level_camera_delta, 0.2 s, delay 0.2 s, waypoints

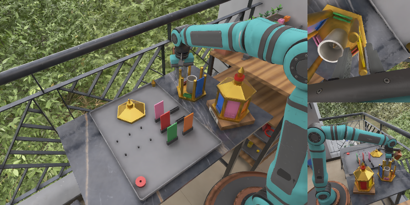R 98 637 826, 0 100 0, -100 0 -8, 28. Camera 1479, -5 71 71, 100 8 0

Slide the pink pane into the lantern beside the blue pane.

R492434488500511500500
